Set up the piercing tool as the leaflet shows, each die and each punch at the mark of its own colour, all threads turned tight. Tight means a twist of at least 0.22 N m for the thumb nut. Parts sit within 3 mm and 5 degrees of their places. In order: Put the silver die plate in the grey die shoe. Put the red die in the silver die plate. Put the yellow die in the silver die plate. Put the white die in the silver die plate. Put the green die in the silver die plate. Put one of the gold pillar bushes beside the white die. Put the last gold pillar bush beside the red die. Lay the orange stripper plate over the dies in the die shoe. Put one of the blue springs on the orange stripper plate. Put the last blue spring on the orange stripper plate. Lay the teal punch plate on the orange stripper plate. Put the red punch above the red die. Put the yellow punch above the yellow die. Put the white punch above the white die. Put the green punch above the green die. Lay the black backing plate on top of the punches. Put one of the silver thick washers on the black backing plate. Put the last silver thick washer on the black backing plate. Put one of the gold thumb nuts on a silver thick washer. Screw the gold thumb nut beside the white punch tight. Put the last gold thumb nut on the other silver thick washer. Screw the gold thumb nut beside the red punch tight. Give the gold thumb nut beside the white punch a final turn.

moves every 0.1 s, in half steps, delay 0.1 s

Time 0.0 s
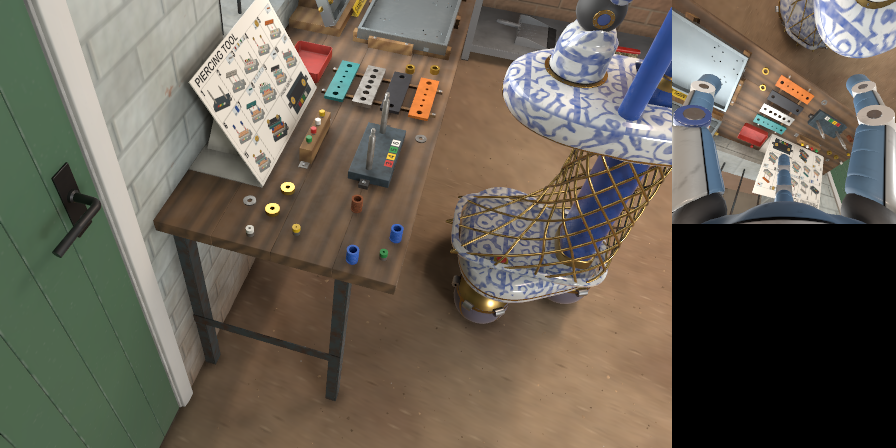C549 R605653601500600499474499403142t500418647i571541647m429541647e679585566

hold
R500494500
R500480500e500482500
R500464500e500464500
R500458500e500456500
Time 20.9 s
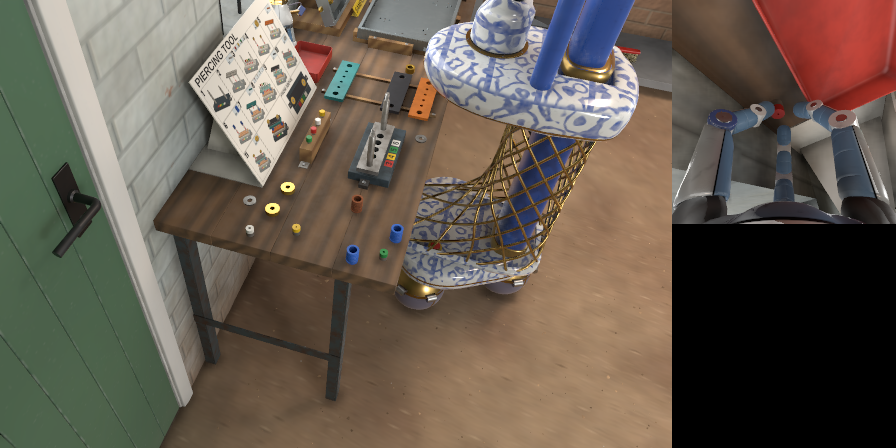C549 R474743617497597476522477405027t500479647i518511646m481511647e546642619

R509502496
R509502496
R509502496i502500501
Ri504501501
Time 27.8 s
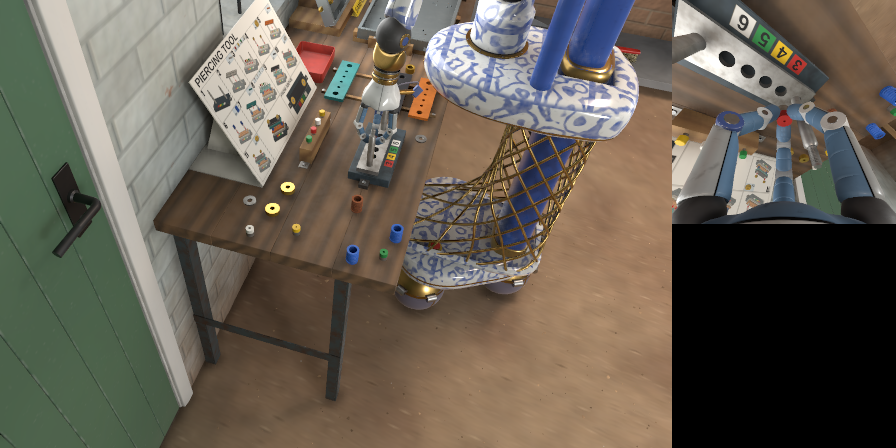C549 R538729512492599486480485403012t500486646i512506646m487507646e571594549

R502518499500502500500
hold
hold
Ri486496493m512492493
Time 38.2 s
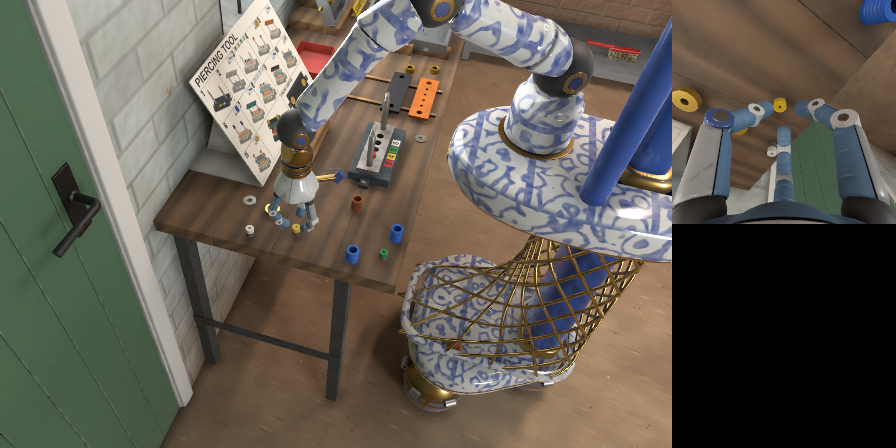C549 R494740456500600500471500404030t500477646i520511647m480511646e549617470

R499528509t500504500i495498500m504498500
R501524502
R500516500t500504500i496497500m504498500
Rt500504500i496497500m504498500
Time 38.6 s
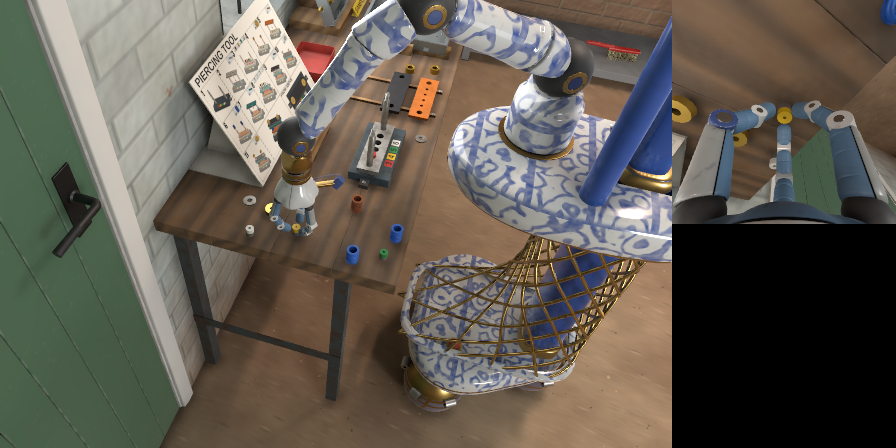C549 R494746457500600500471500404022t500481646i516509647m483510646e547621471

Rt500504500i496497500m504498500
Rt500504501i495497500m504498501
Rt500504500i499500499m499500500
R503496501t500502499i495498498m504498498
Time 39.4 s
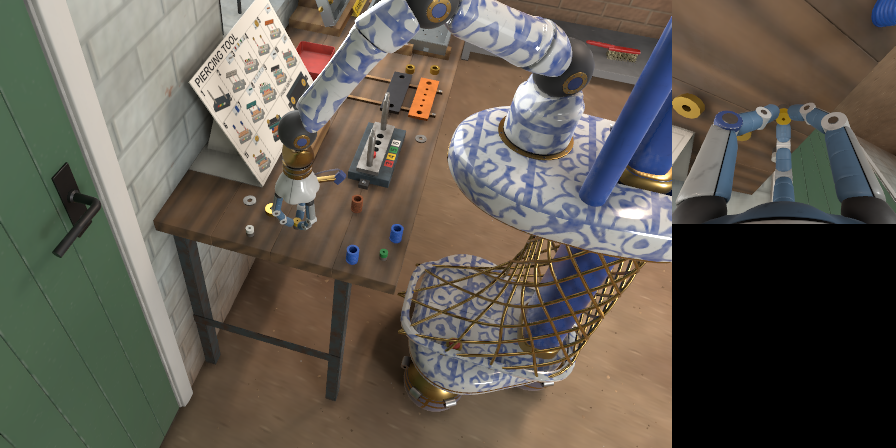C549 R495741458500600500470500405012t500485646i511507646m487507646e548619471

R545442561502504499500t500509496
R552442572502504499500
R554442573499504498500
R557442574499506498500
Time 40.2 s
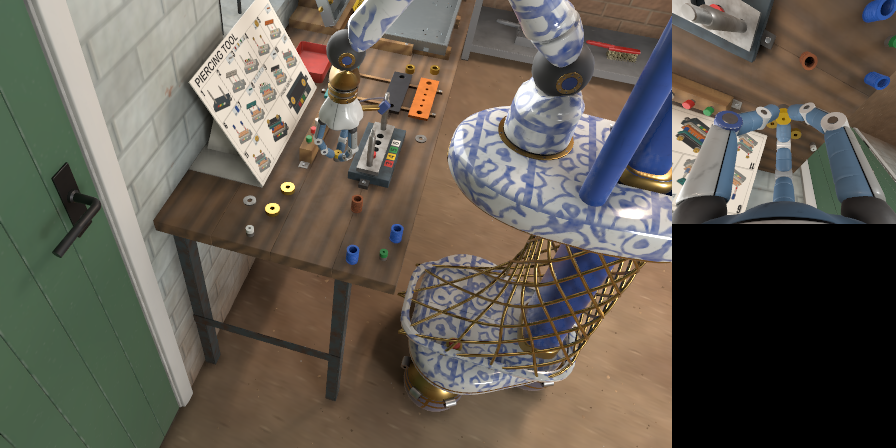C549 R518715488499600499463499407012t500485646i512507646m487507646e569591487

R558452577502504499500
R559464579501504497500
R560490581501506497500
R559518579501508497500
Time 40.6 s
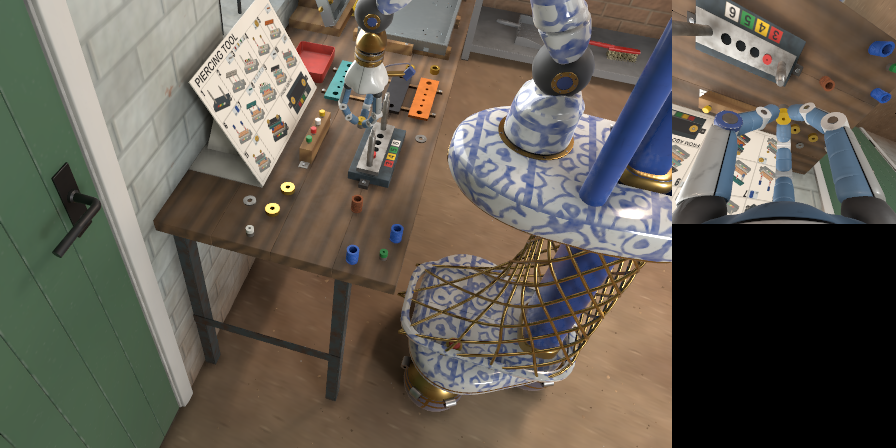C549 R533707507499600500459499409012t500485646i512507646m487507646e585582494

R546552563500506500500
R531580543500504500500
R518588527501504497500
R510582513502504499500
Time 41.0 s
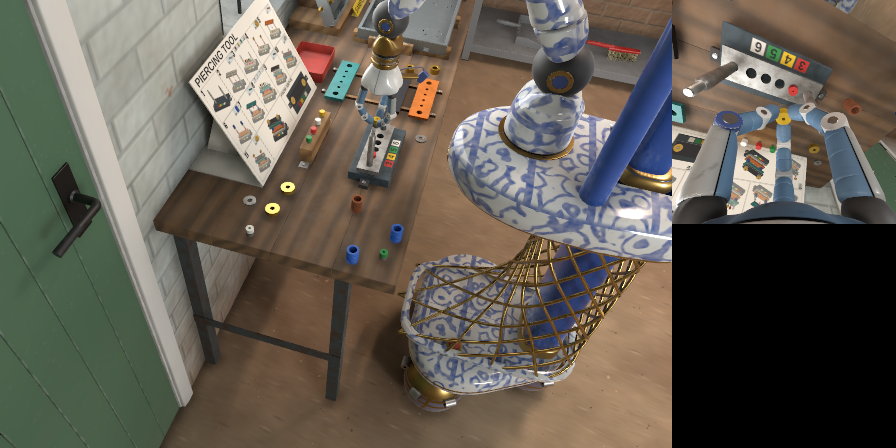C549 R540720517500600499455499411012t500485646i512507646m487507646e581585501

R504564505i488491493
R501542502
R500520500
hold
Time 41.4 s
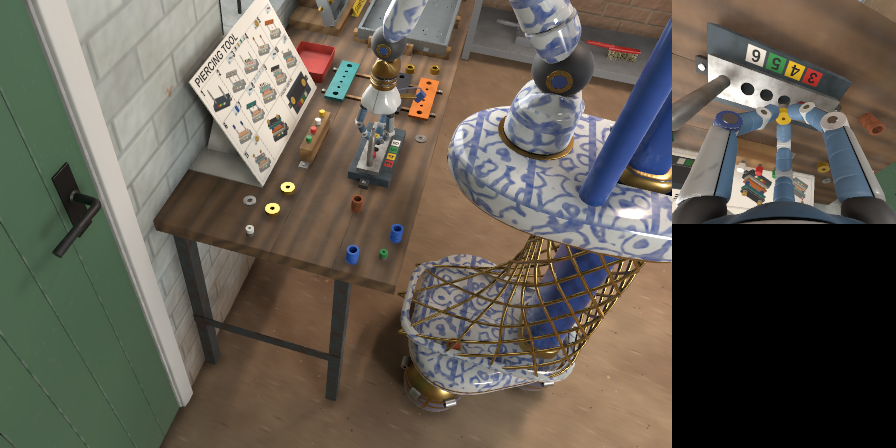C549 R541732518500600500454500411012t500485646i512506647m488507646e571594506

hold
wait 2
Ri486492492m511494494
hold
hold
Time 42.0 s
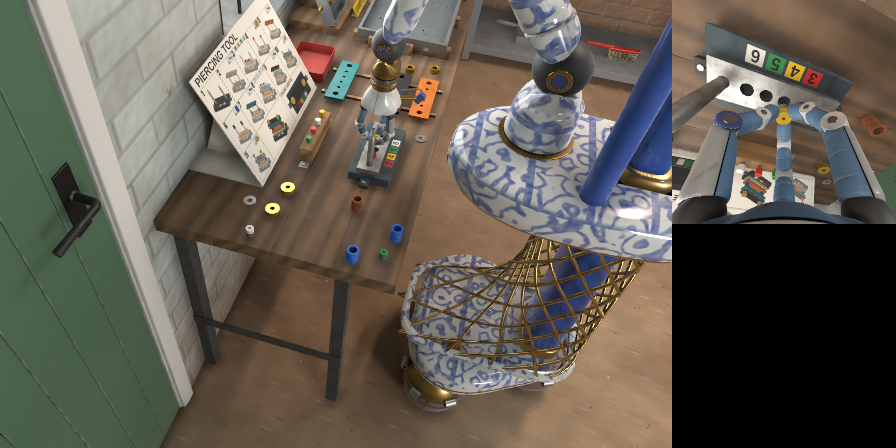C549 R541732518500600500454500411012t500485646i512506647m488507646e570594506

R500502500
R500506500497500499500
R500510500497500497500
R500512500498500496500
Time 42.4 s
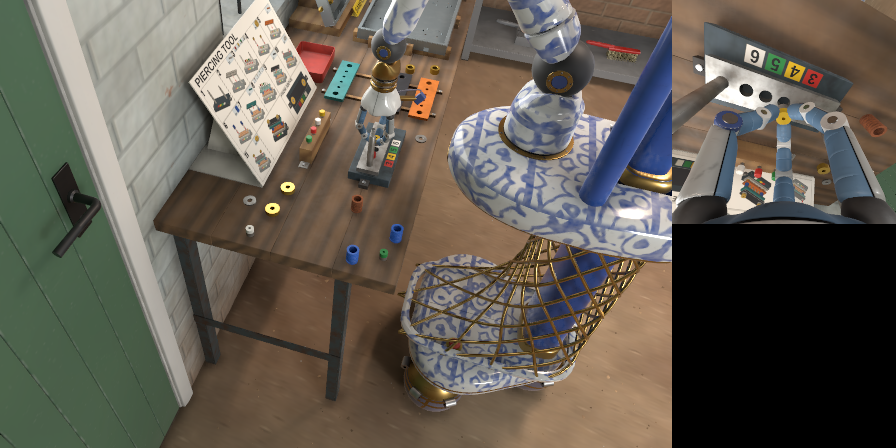C549 R541733518500600500454500411012t500485646i512506647m488507646e570594507

R500512500498500496500
R500510500498500496500
R500510500
R500510500
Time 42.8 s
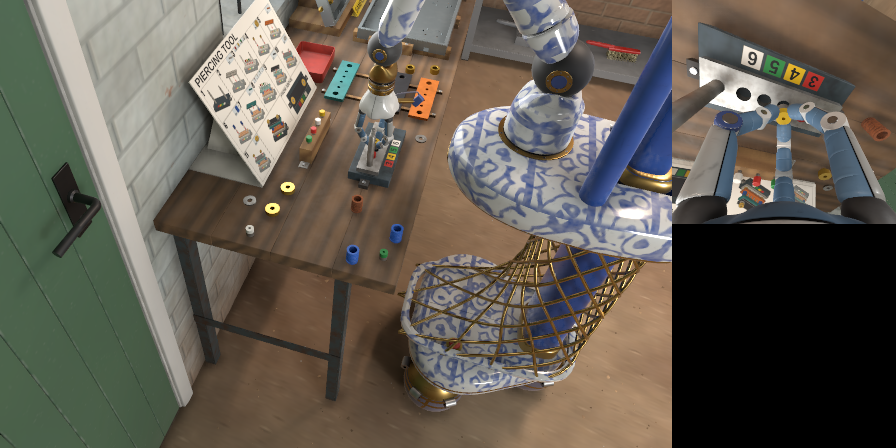C549 R541736518503600498454500411012t500485646i512506647m488507646e567597508

R500510500
R500510500
R500510500
hold
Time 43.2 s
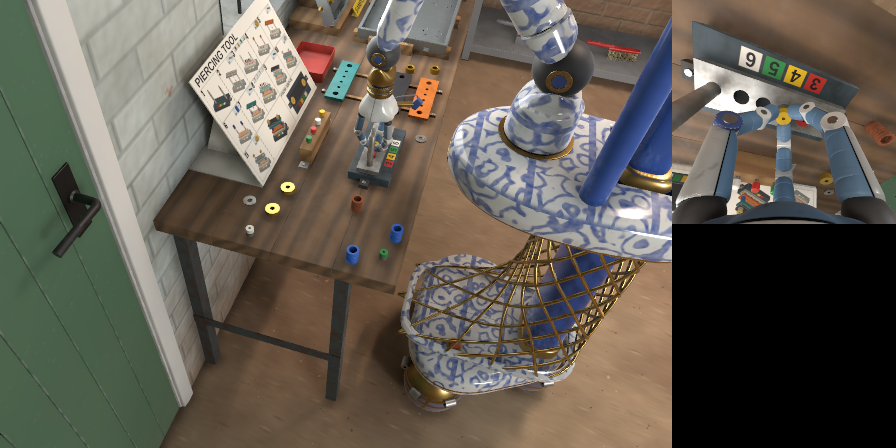C549 R541738518504600498454500411012t500485646i512506647m488507646e566599508

hold
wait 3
R502500499t500506497i491495495m507497497
R502502499t500501499i498499499m501499499
Rt500499500i501500500m499500500
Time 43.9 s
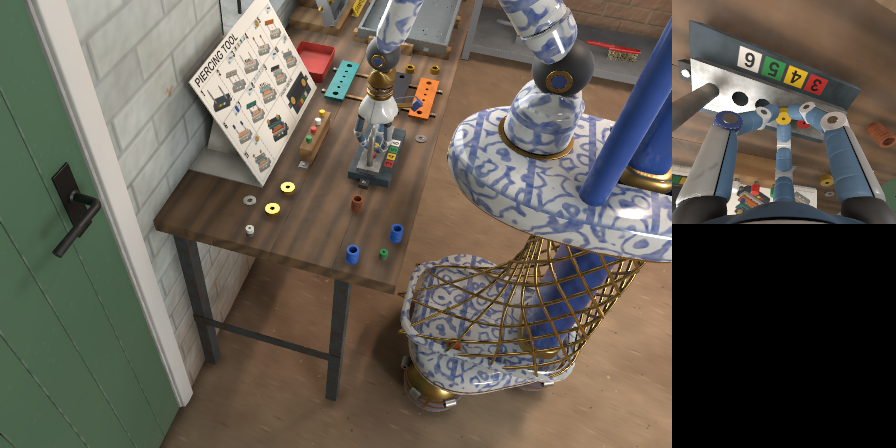C549 R542739518503600498454500411012t500485646i512506647m488507646e565599509

Rt500499500i501501500m499501500
Rt500498500i502501500m499501500
R500496500t500497500i502501500m498501500
R500482500i502501500
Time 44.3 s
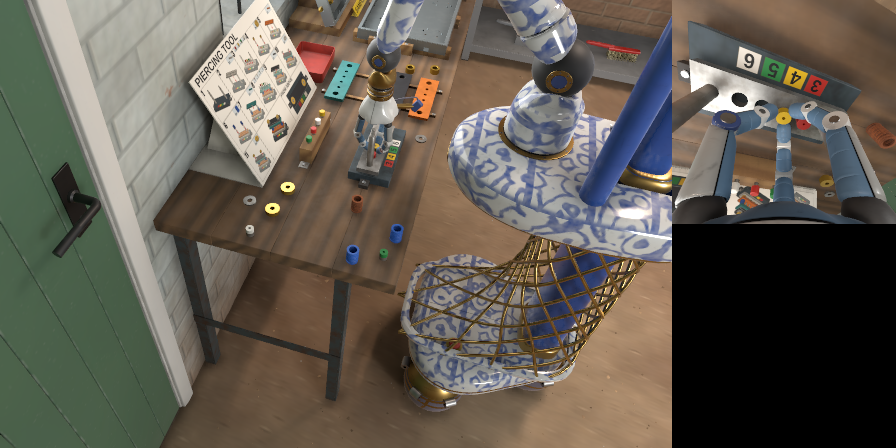C549 R542739518504600498454500411017t500483646i514507647m486508646e565599509

R500462500t500499500i503502500m498501500e521474483
R499440498t500499500m498501500
R496422495503500501500m498501500
R490408491i501501500
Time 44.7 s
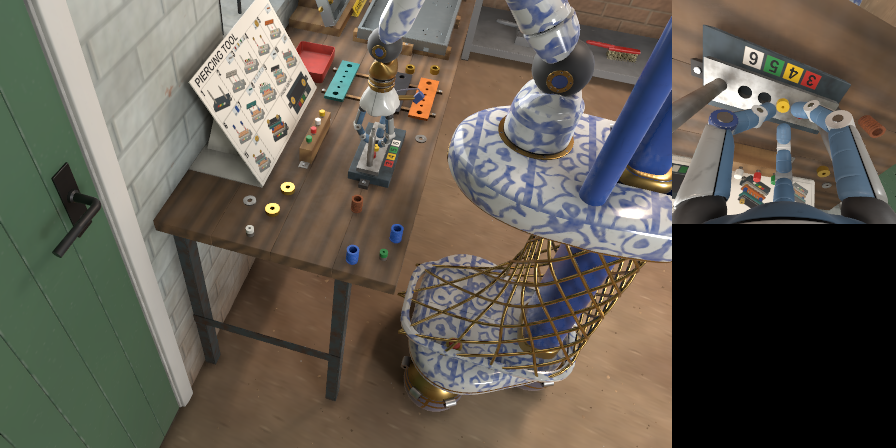C549 R541731518503600498454500411022t500481646i517509647m484509646e570594505

R482402484503500501500t500497501i503502500m497502501
R468410470505500502500
R454424458506500504500
R440450445506500504500m499501500
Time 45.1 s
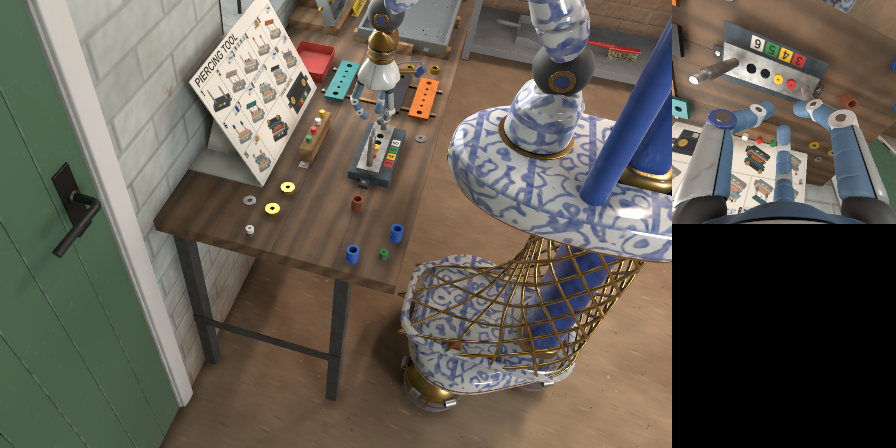C549 R537711514501600501454502411027t500478647i519511647m481511647e583583496

R427476435507500506500t500499500
R423500430507500506500
R426520431506500504500
R426532433506500504500
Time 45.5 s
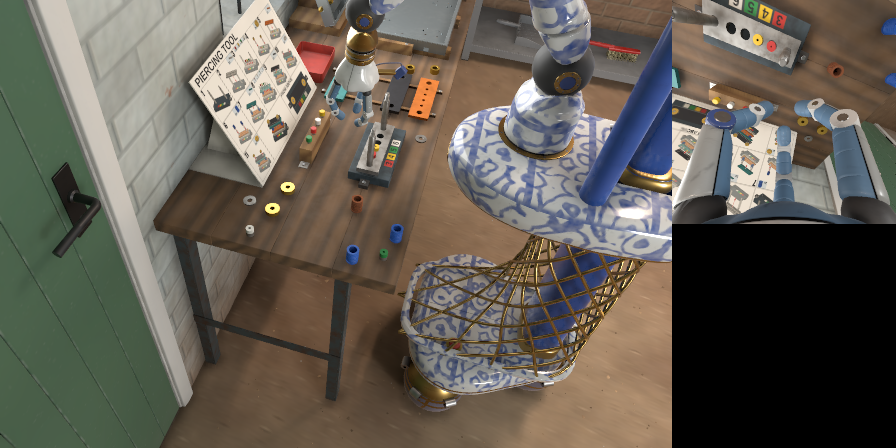C549 R522704501497600507454505411030t500477647i520511647m480511647e581584489

R427540435505500507500
R430544436505500507500
R432546435504500505500e445552451
R430546436504500505500e448556448
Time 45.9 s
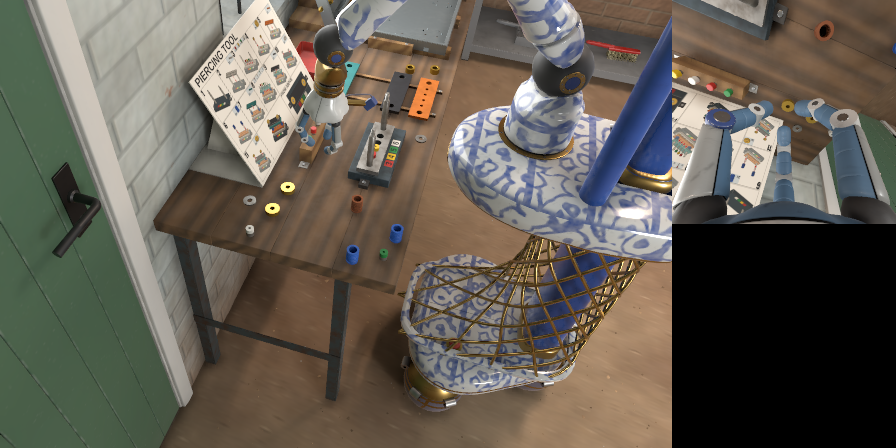C549 R505713486495599511454508412030t500477647i520511647m480511647e567593480

R431546438505500507500
R431546438505500507500
R431546438505500507500
R429546439505500507500
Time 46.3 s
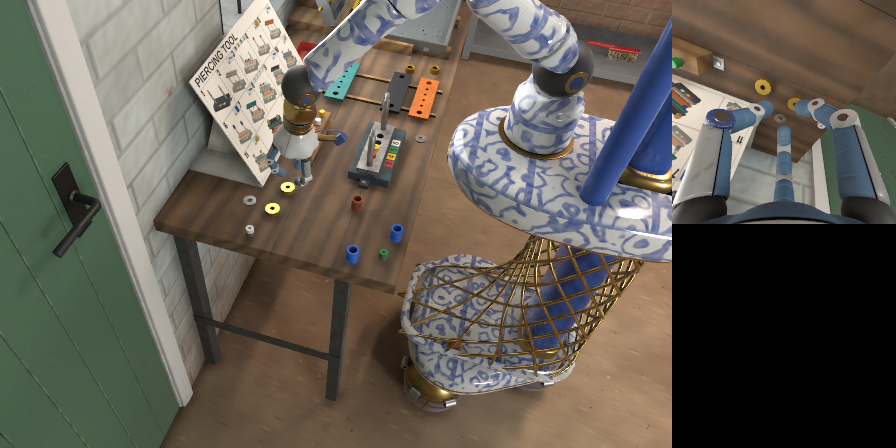C549 R490723473492598516453510412030t500477647i520511647m480511647e556607469

R431544440505500507500
R436542445
R446540453502500506500
R464538472
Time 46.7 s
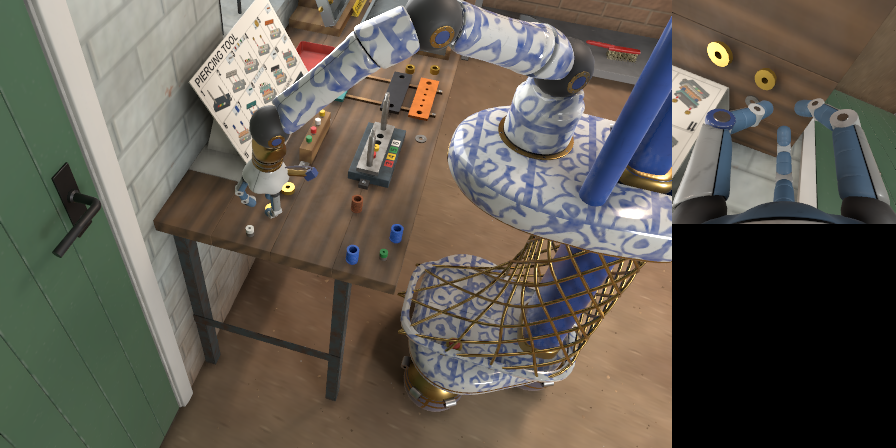C549 R475733459489598519453512413030t500477647i520511647m480511647e548625460

R484532487
R495520498
hold
hold
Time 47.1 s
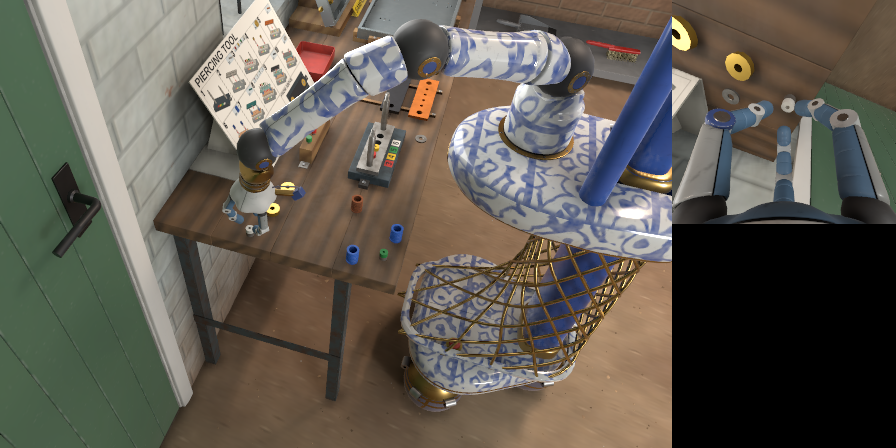C549 R470739455488597520453512413030t500477647i520511647m480511647e545635458

hold
hold
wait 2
R496514502
R493528503t500503500i497499500m503498500
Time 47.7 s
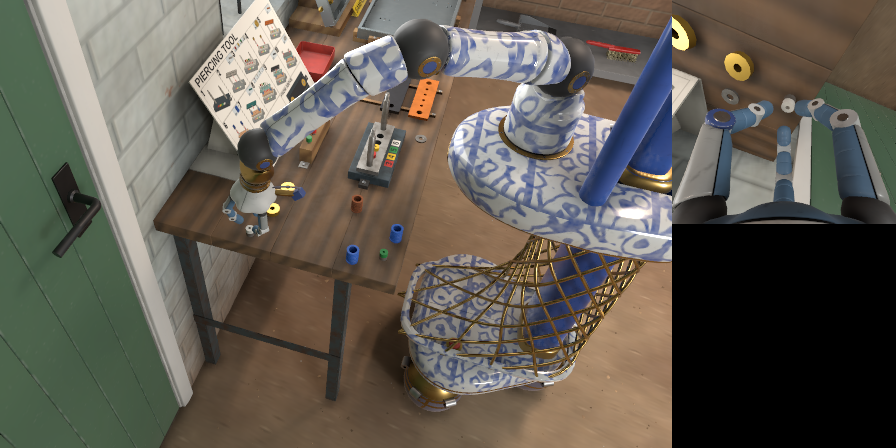C549 R470740455487597520453512413030t500477647i520511647m480511647e545634458

R494530500t500506500i495497500m505497500
R498526501i495497500
R500514500t500506500i495497500m505497500
Rt500506500i494497500m505497500
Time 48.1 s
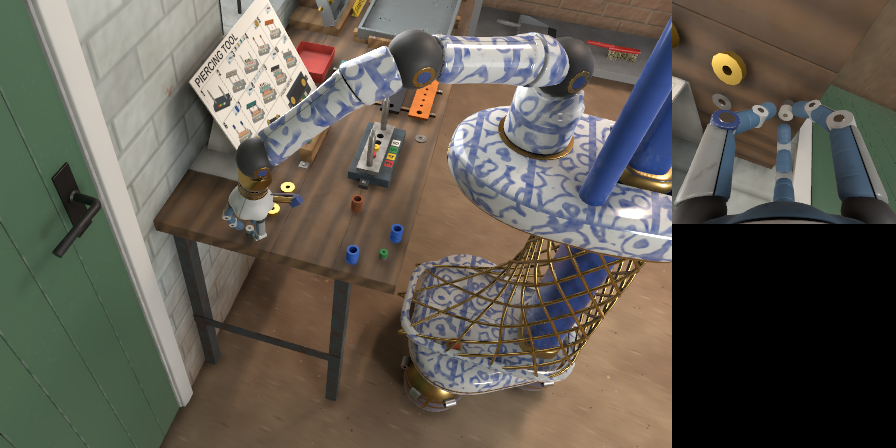C549 R469746455487597520453512413021t500482647i517509647m484509647e543640458

Rt500506500i494497500m505497500
Rt500502499i497499499m502499499
Rt500505496i492496495m507496495
R500498500t500509495i487493492m513493492
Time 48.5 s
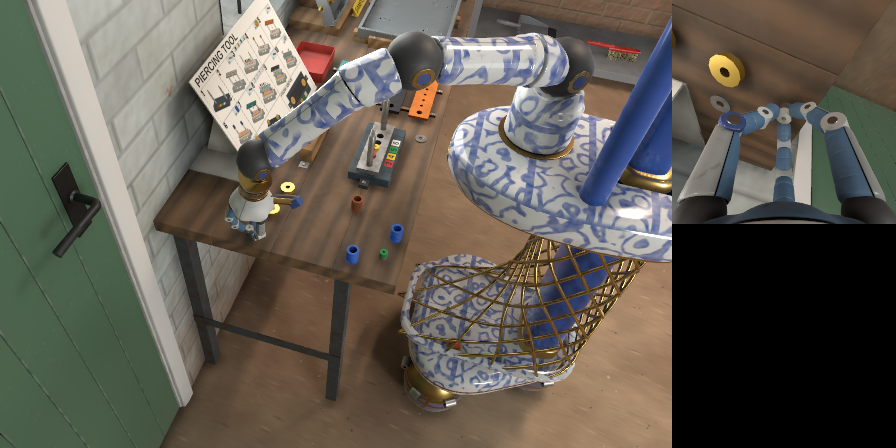C549 R469746455487597520453512413015t500486648i514508648m486508648e543640458

R500482500500502500500t500511494i485491491m515492491
R502462506500506500500i487492492m514492492
R512452528500512500500
R520450552498518501500m513492493
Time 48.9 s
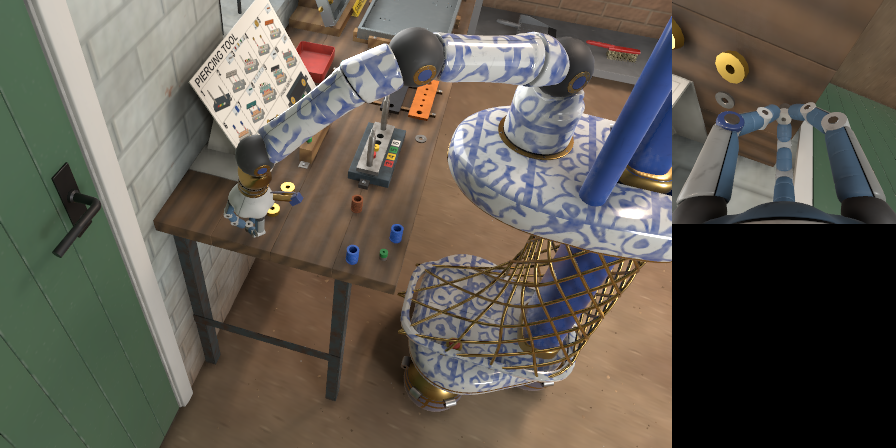C549 R469742456487597520451512414012t500486646i512507647m488508646e544637458

R530462576497520499500
R539478592499518498500
R548488593499518498500
R555488590497520499500
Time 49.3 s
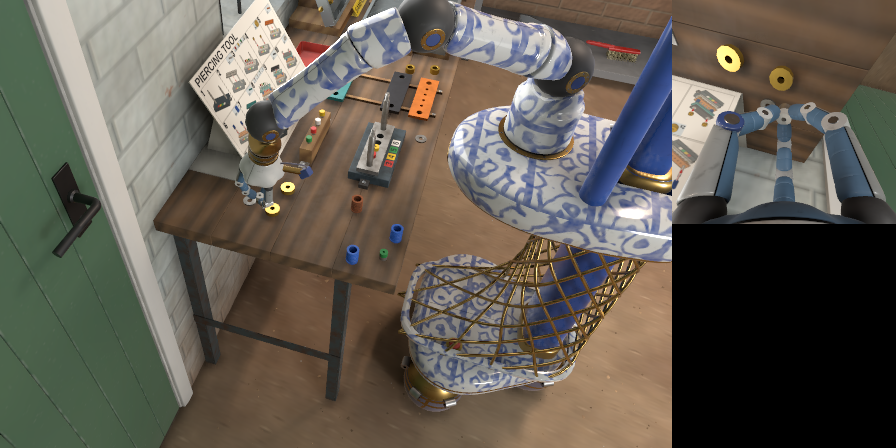C549 R475734471490597520439510421012t500486646i512507647m488508646e547624465

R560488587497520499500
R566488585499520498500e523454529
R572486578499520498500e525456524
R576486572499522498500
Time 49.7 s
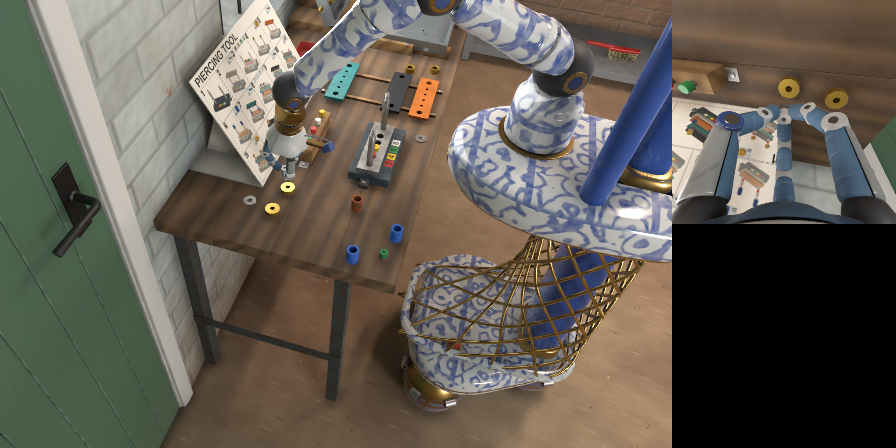C549 R489732491493598520428509431012t500486646i512507647m488508646e551613473

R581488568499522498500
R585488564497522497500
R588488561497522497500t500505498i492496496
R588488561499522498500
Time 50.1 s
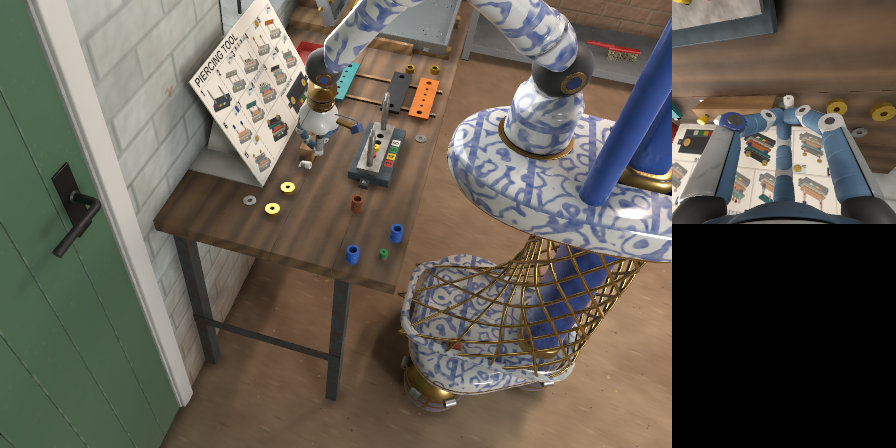C549 R507729506497598519418508444000t500492643i506503643m494503643e558603480

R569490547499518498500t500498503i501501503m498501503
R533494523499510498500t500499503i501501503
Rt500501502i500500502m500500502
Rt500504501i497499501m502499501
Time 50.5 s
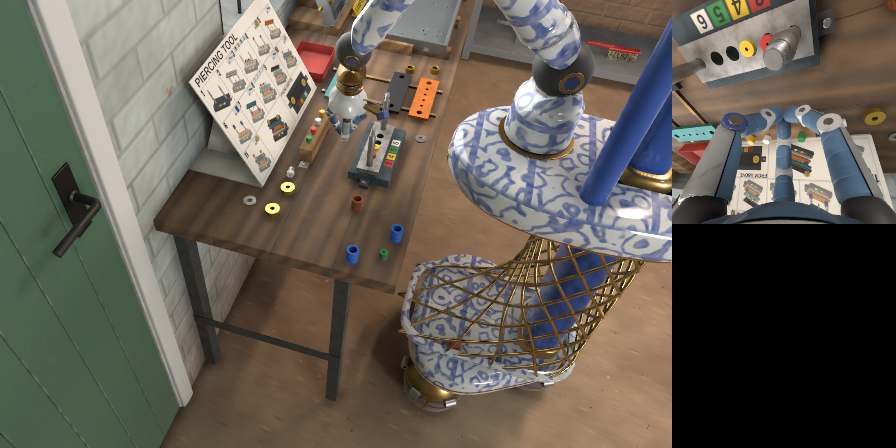C549 R521727516499598518411508455002t500490646i507504646m492504646e563597485

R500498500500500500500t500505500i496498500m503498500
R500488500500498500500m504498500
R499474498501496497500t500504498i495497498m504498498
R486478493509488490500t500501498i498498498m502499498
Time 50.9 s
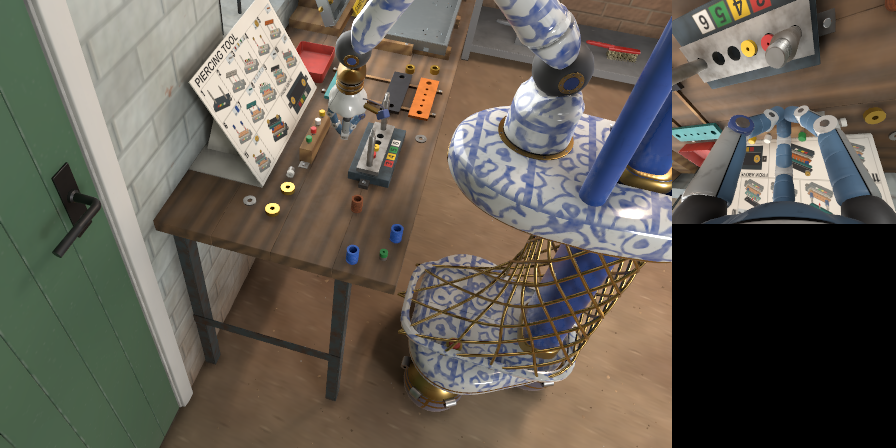C549 R521726516499598518411508454000t500493648i507504648m493504647e564596485

R469492483516476482500t500493499i505502499m495503499
R451512471522466475500t500487499i512506499m489506499
R440526465525460472500t500487500i512507500m488507500
R436534462527458471500t500491500
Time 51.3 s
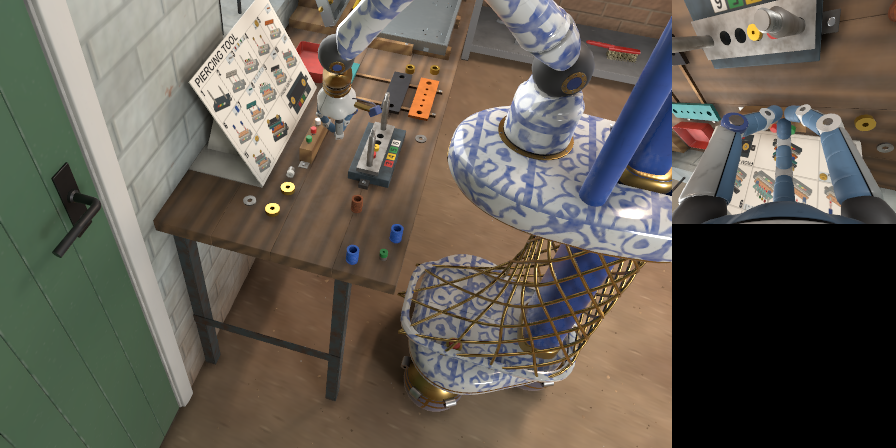C549 R515724512508595529422524442009t500487647i510506647m489506646e560601477

R436536462527458471500
R439536463527458471500
R439536463527458471500
R442534466523460473500
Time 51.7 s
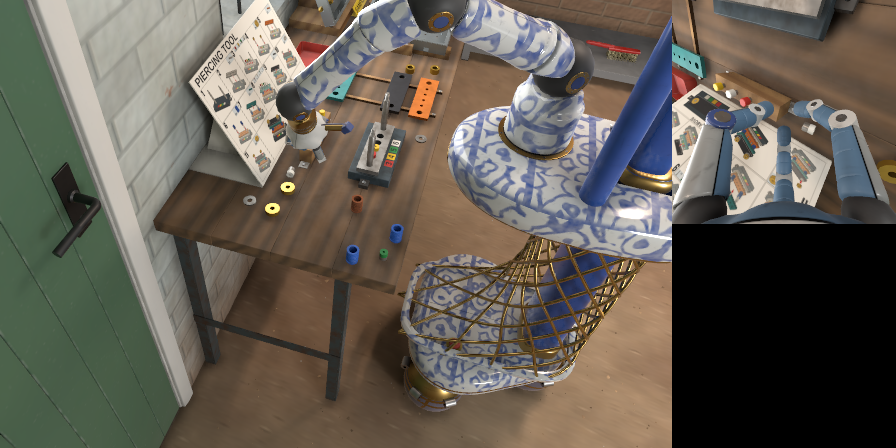C549 R501731505516584551453552429028t500478647i519511647m480511647e549620465

R448532470520464476500
R463530479515474485500
R480530489510486492500
R491522495505492496500
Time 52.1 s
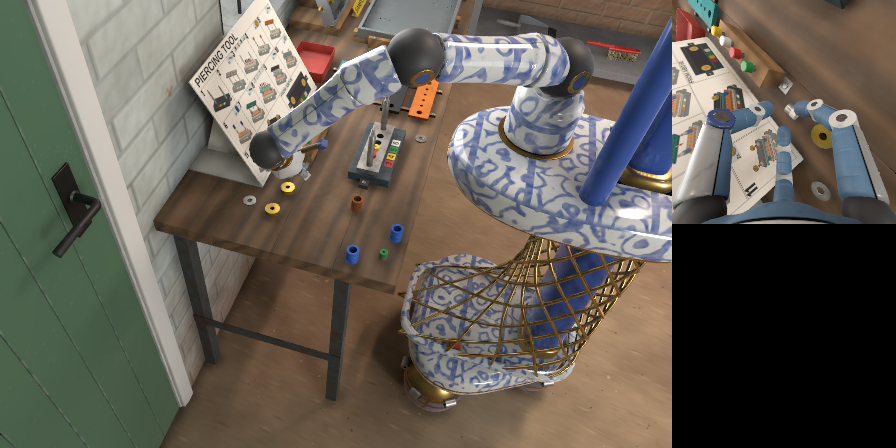C549 R490738498515572567483569430029t500478647i519511647m480511647e543640458

hold
hold
R501500502
hold
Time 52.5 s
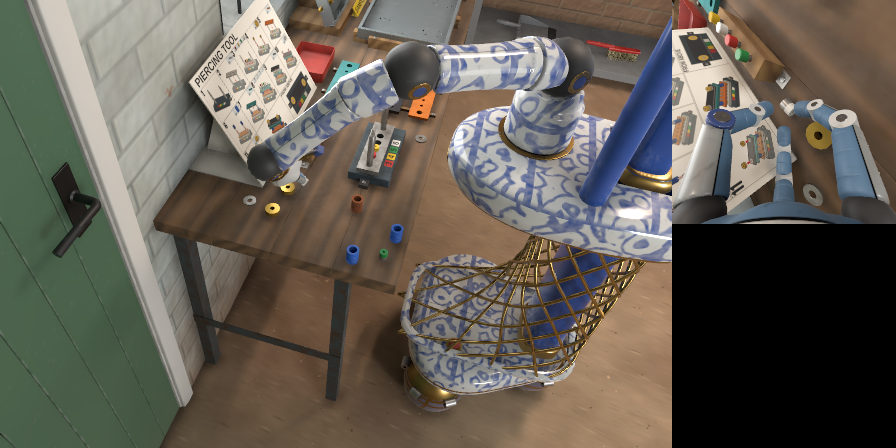C549 R489741498514570570486571431029t500478647i519511647m480511647e543644457

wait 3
R500502504
R501506508
R501508508
R499508509
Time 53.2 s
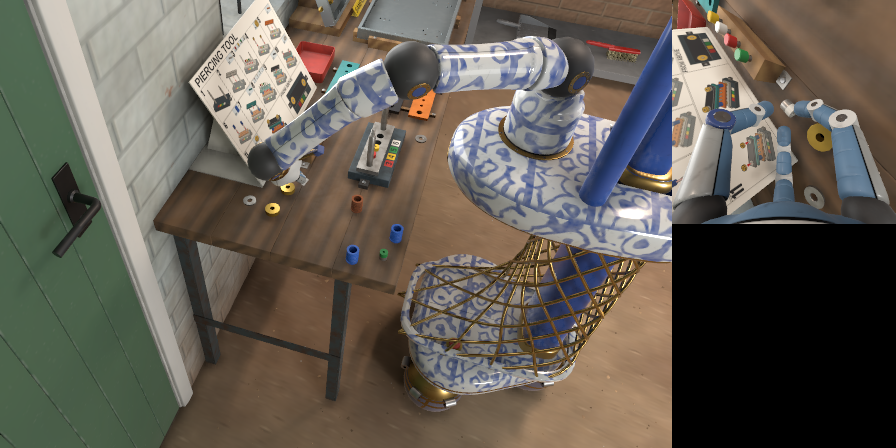C549 R489741499514571569486571431029t500478647i519511647m480511647e543645458

R499508509
R499508509
R501506508499498503500
R501506508
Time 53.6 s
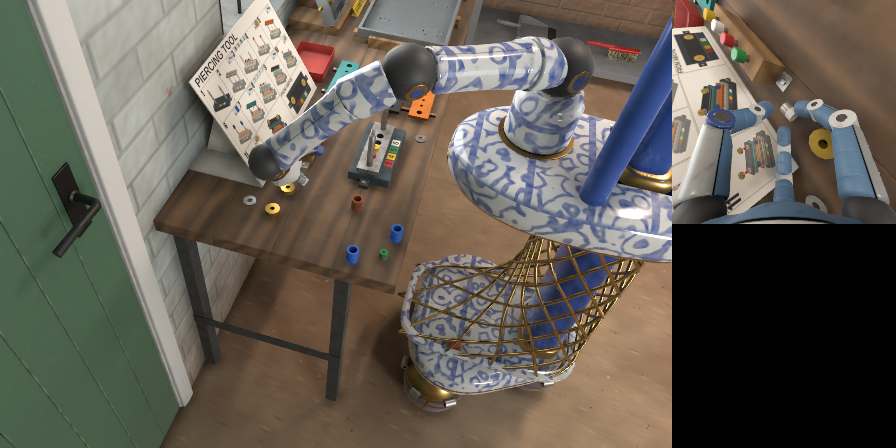C549 R489743501514570569486571431029t500478647i519511647m480511647e542646459

R500506506
R499510507
R500510506
R502508504
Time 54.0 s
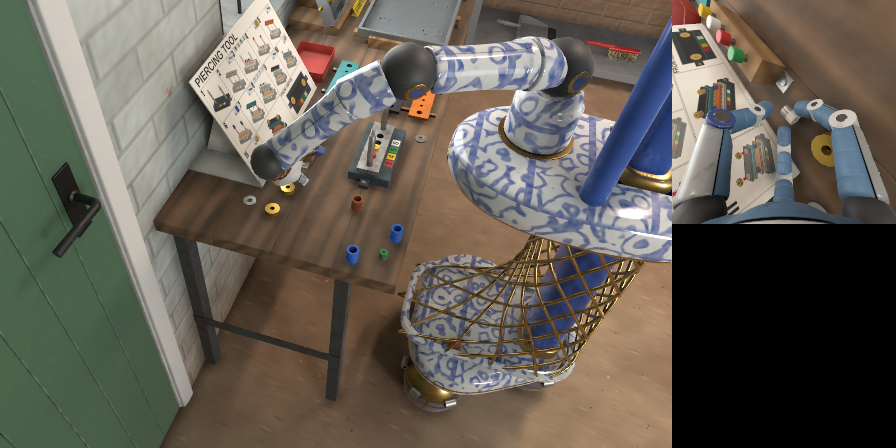C549 R489745502513571569486571430029t500478647i519511647m480511647e542646459

R501508502
R500508500
R500508500
R500498500
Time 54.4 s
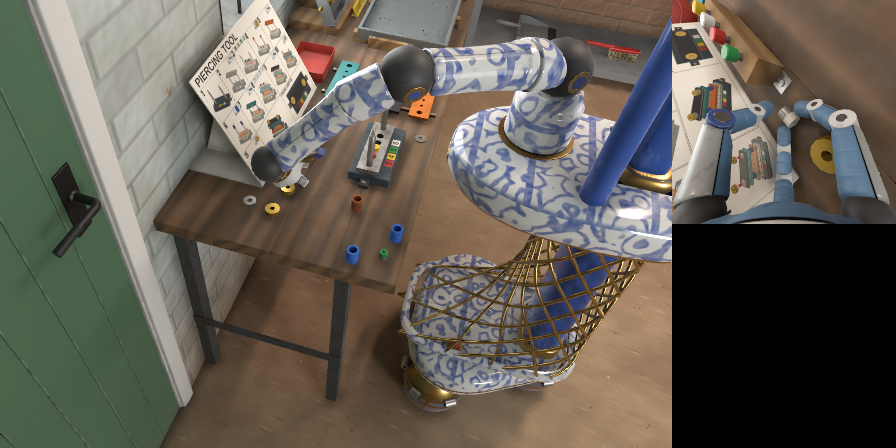C549 R489747503513571569486571430028t500478647i519510647m480511646e542648459

hold
Ri501502500
Ri501501500
R500500500
hold
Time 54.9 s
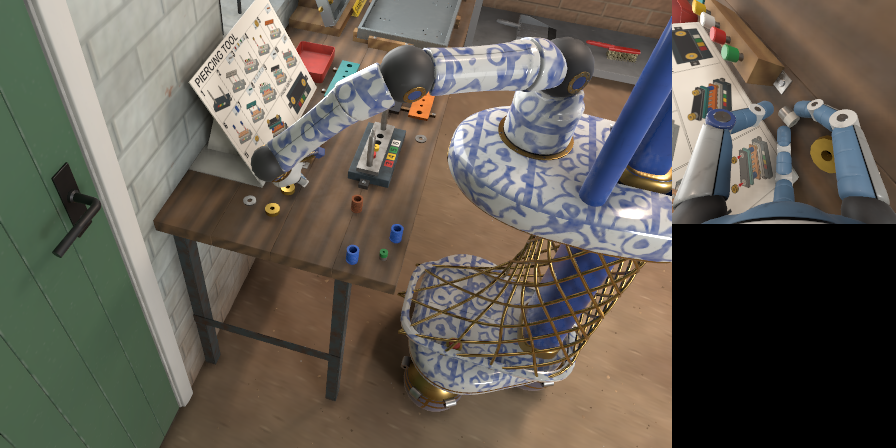C549 R489747503513571569486570430029t500478647i519511647m480511646e542647459

Rt500503500i497498500m503499500
R500502500t500505500i495498500m504498500
Rt500505500i495498500
Rt500504500i496498500m504497500
Rt500503499i495497498m504497498
Rt500506497i491495495m509495496
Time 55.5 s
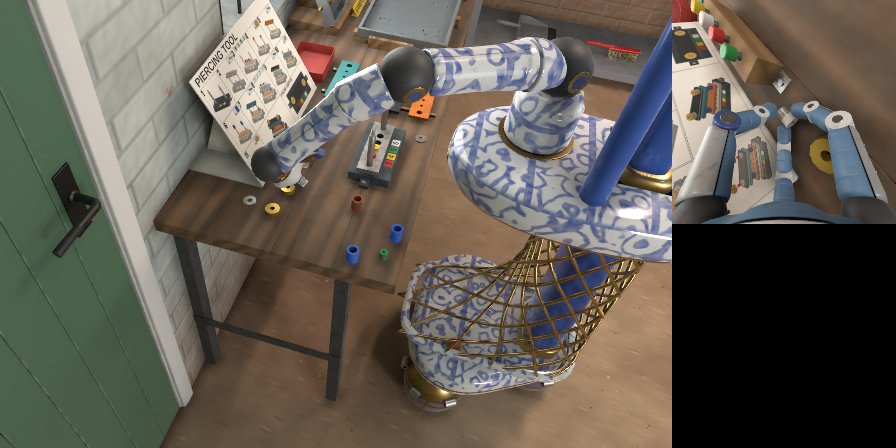C549 R489747503513571569486570430019t500483647i515509647m484509647e542648459

R500500500t500501500i499500500m502499500
Rt500499501
Rm502501501
Rm503501500
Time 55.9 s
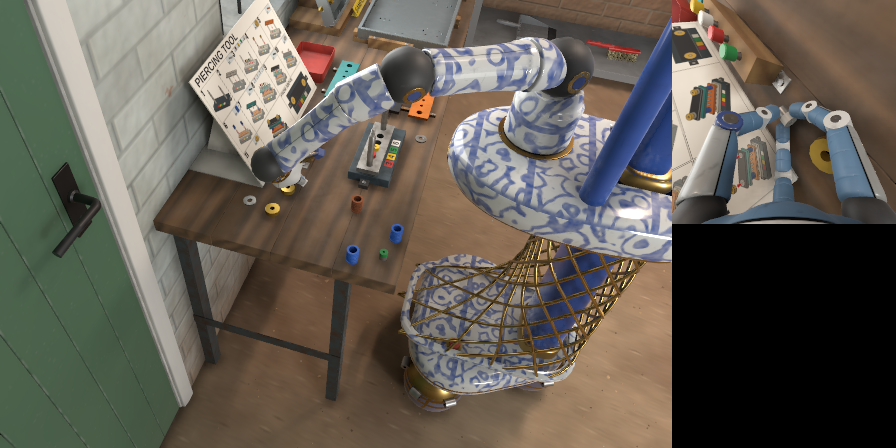C549 R489747503513571569486570430017t500485646i515508647m484508647e541648459

hold
Ri498500499m503500499
Rm503500499
Ri497500499m504499499
Rt500504499i493497497m507496497
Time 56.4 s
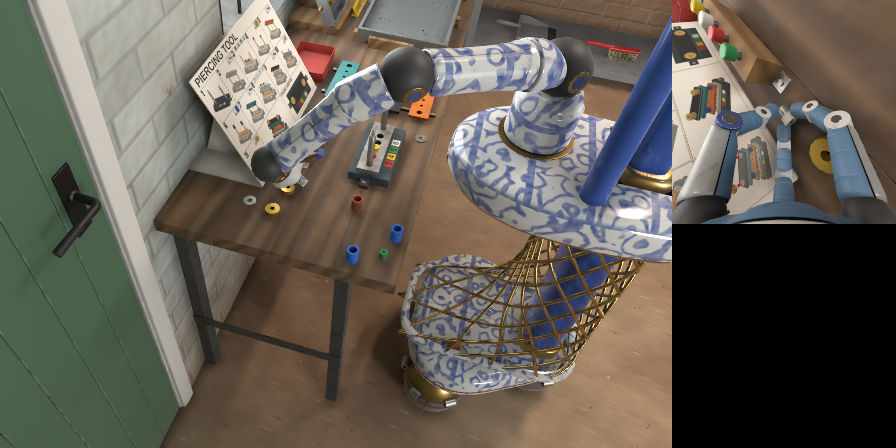C549 R489747503513571569486570430017t500485646i515508647m485508647e541648459

Rt500507497i489494495m511494495
Rt500508496i487493493m513493493
Rt500498501i497501500m502501500
Rt500495503
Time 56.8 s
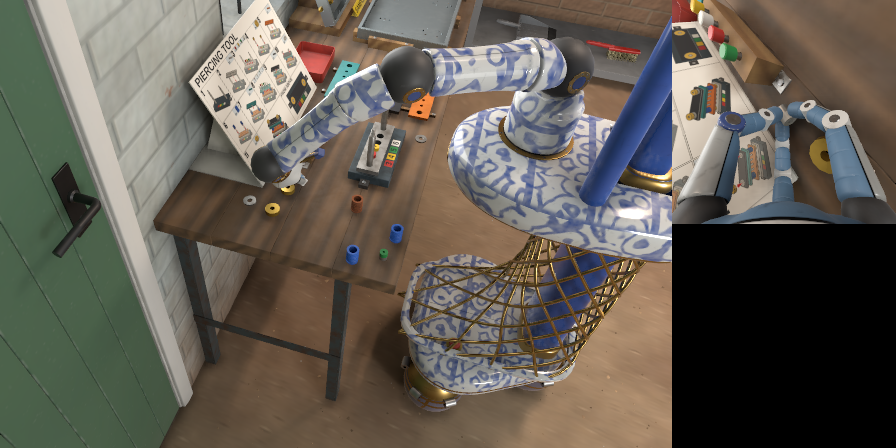C549 R489747503513571569486570430010t500490644i514505646m487505647e541648459

Rt500495503m502503500
Ri496501499m503502499
Rt500500499i495501499
Rt500501499m504501498
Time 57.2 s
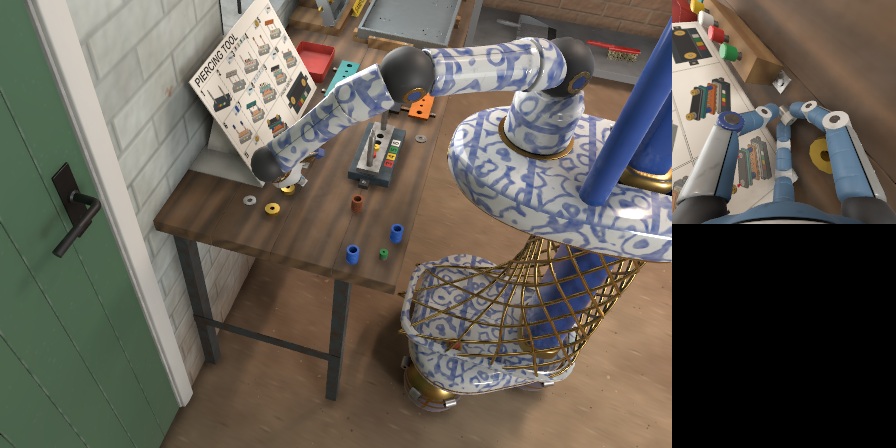C549 R489747503513571569486570430016t500485647i515508648m485508648e541648459

R501500502498500501500i494500498m505500498
R501498502492498501500
R501496502486498504500m506499498
R502496504482496503500i494500498
